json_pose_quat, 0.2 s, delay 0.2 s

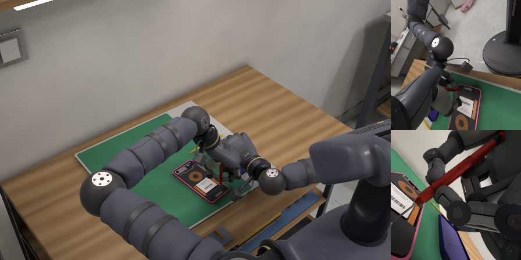R 608 -21 835, 77 -5 -64, 62 31 72, 0, tips 35 65 102, 21 42 64, 5 40 64, -10 38 59, -22 38 55. L 483 50 849, 12 11 -99, 40 91 15, 0, tips 18 -36 107, 19 -57 108, 7 -45 63, -10 -43 56, -22 -42 51. Base. Camera -283 470 1796, 69 -31 -66, -39 -92 2
{"right": {"position": [0.608, -0.021, 0.835], "rotation": [0.356, 0.541, 0.725, 0.234], "gripper": 0.000, "thumb": [0.035, 0.065, 0.102], "index": [0.021, 0.042, 0.064], "middle": [0.005, 0.040, 0.064], "ring": [-0.010, 0.038, 0.059], "little": [-0.022, 0.038, 0.055]}, "left": {"position": [0.483, 0.050, 0.849], "rotation": [0.045, 0.207, 0.975, 0.068], "gripper": 0.000, "thumb": [0.018, -0.036, 0.107], "index": [0.019, -0.057, 0.108], "middle": [0.007, -0.045, 0.063], "ring": [-0.010, -0.043, 0.056], "little": [-0.022, -0.042, 0.051]}, "base": [0.000, 0.000, 0.000]}

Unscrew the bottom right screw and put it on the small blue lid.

{"right": {"thumb": [0.034, 0.065, 0.102], "index": [0.021, 0.042, 0.065], "little": [-0.022, 0.037, 0.055]}, "left": {"position": [0.483, 0.050, 0.848], "rotation": [0.042, 0.171, 0.982, 0.069], "thumb": [0.018, -0.042, 0.104], "index": [0.019, -0.053, 0.106], "ring": [-0.010, -0.043, 0.057], "little": [-0.021, -0.042, 0.051]}}
